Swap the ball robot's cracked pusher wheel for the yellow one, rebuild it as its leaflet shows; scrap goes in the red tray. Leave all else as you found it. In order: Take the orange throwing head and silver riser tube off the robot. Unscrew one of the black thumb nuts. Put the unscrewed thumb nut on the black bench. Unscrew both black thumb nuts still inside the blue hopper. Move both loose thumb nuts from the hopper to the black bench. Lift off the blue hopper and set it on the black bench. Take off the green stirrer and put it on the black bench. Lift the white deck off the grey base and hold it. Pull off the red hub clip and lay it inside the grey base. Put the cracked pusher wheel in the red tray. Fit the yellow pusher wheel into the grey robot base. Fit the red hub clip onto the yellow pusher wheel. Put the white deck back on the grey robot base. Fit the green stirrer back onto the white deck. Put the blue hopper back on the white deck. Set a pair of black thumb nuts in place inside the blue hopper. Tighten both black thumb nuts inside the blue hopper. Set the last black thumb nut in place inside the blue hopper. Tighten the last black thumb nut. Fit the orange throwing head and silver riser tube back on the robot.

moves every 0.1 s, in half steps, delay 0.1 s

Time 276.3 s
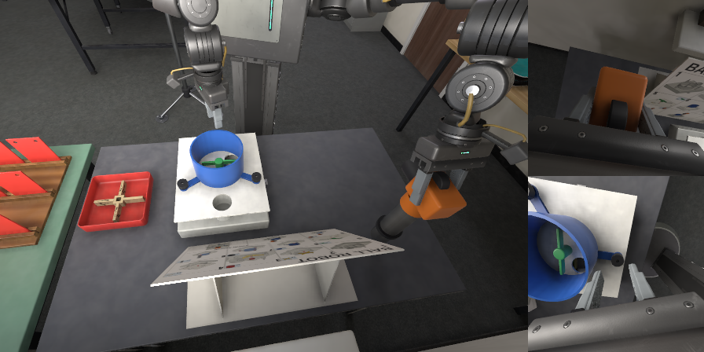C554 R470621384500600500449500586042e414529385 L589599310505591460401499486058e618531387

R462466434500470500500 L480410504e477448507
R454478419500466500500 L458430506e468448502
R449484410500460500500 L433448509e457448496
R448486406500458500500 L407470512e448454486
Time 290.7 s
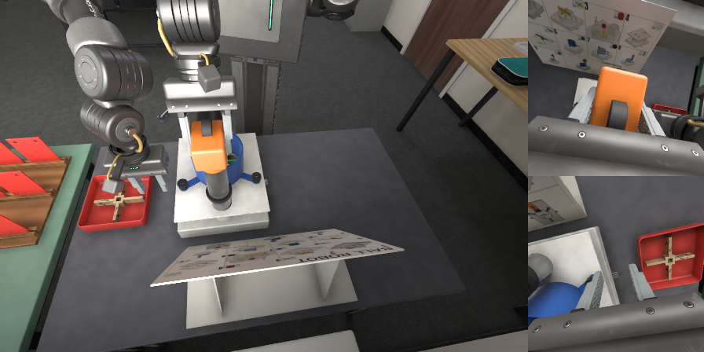C554 R439629329500600500401500484042e414537382 L479588324506591460401500485058e530510377

L499506502
L499512502
L500516500
L500498500
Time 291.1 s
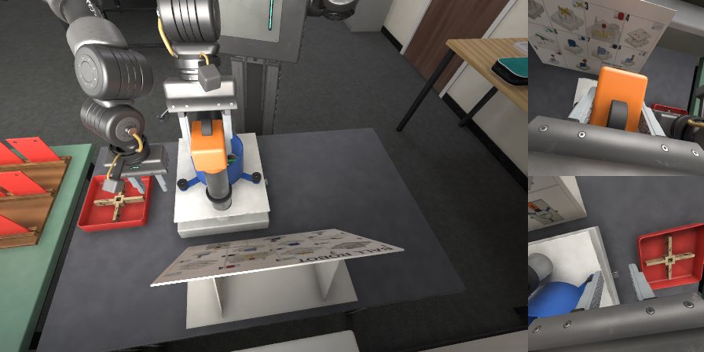C554 R439629329500600500401500484042e414537382 L479588325506591459401500485058e530510377

hold
L499498497
hold
hold
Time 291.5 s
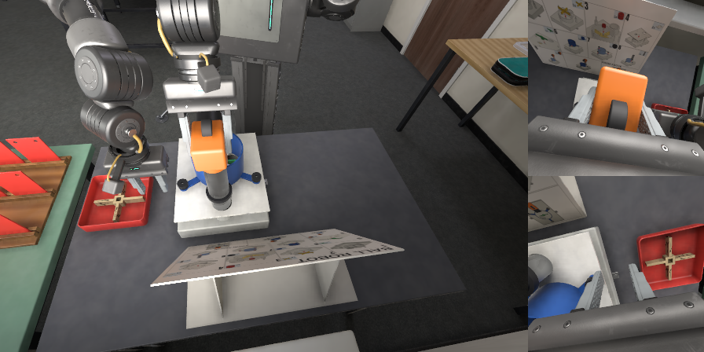C554 R439630328500600500401500484042e414537382 L479588324506592460401500485058e530510377

hold
hold
L500496500
L500492500
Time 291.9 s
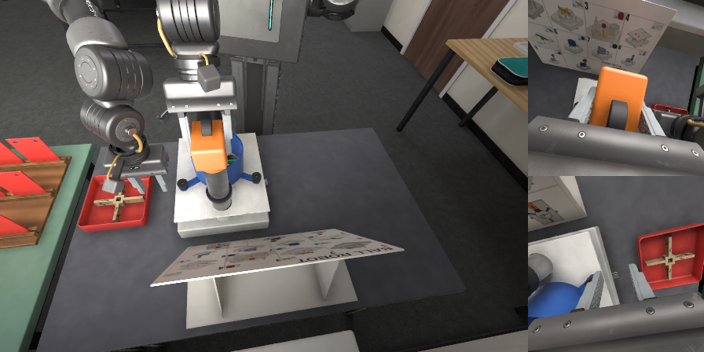C554 R439629329500600500401500484042e414537382 L479588325506591460401500485058e529510377

L499490502
L499488502
hold
hold
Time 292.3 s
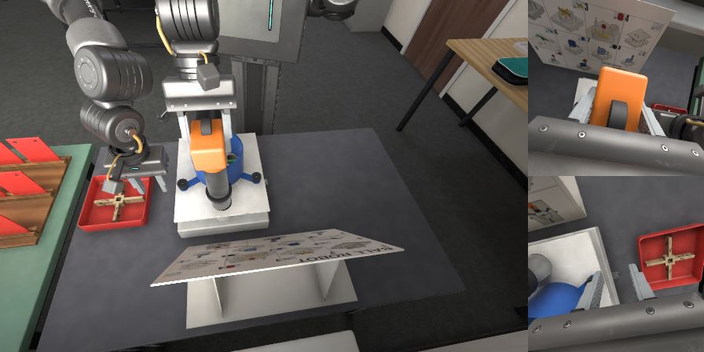C554 R439629329500600500401500484042e414537382 L479587324506591460401500485058e529510377

hold
hold
L501496503
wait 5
L500498500
L500500500
hold
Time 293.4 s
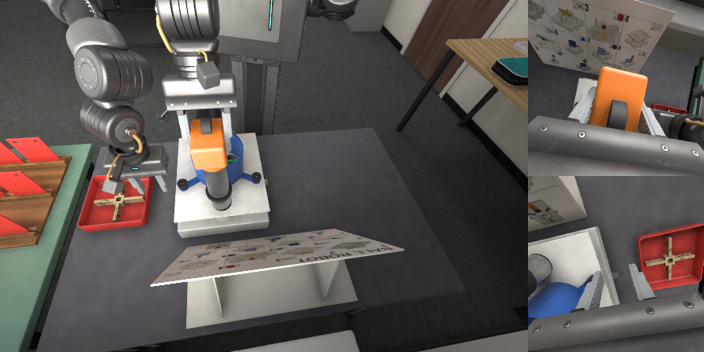C554 R439629329500600500401500484042e414537382 L479587324506591460401500485058e530510377

L501504503
L501506503
L501508503
L499510502
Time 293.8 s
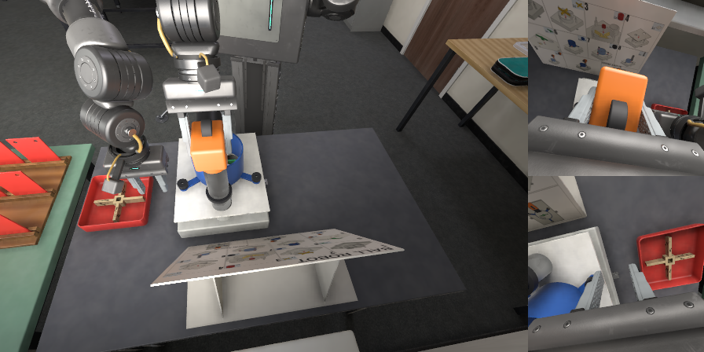C554 R439629329500600500401500484042e414537382 L479588324506591460401500485058e530510377

L499514502
L500498500500500500500
hold
hold
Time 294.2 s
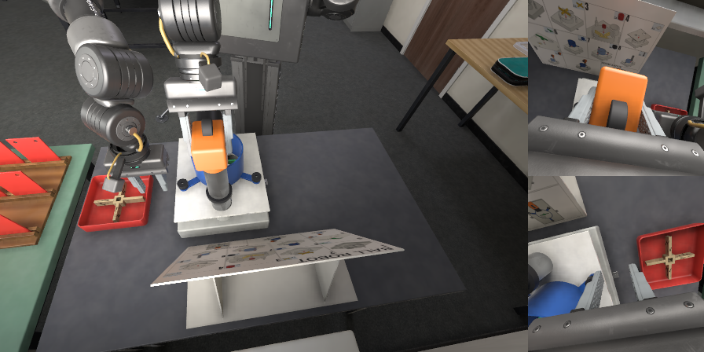C554 R439629329500600500401500484042e414537382 L480588325506591459401499485058e530511377

hold
hold
hold
hold
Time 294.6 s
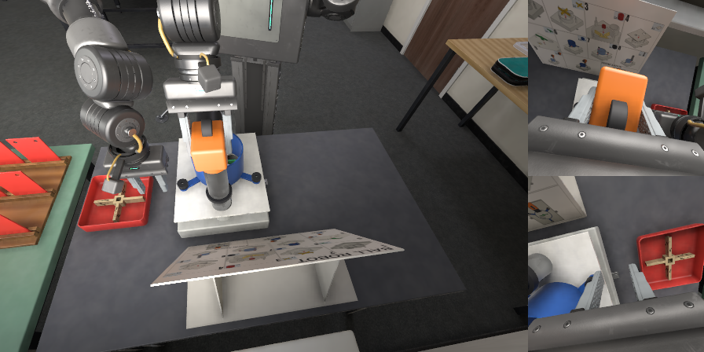C554 R439629329500600500401500484042e414537382 L479588324506591459401500485058e530511377

L499500502501500498500
hold
L499504502
L500508500
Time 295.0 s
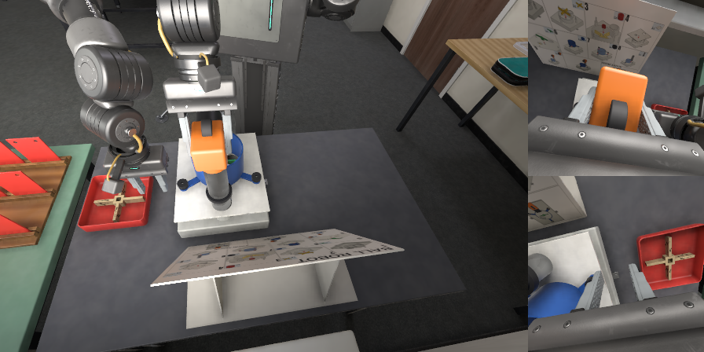C554 R439629329500600500401500484042e414537382 L479588324506591459401500485058e530511377

L500514500
L500518500
L500498500
hold
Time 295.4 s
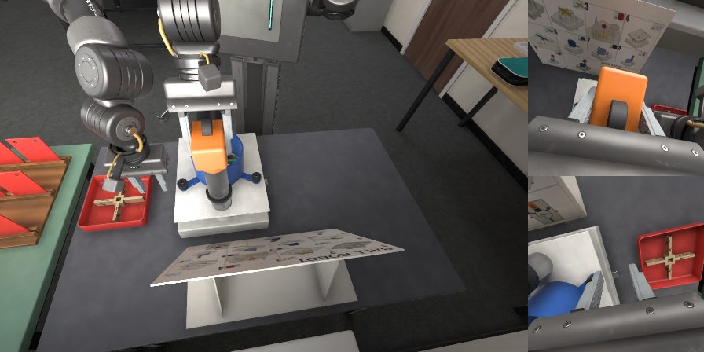C554 R439629329500600500401500484042e414537382 L479588325506591459401499485058e530511377

hold
hold
hold
hold
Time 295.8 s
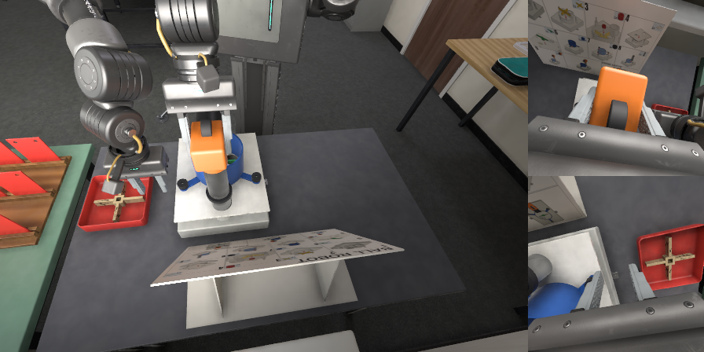C554 R439630328500600500401500484042e414537382 L479588324506591460401500485058e529511377

hold
L500496500
L499492502
L499490502
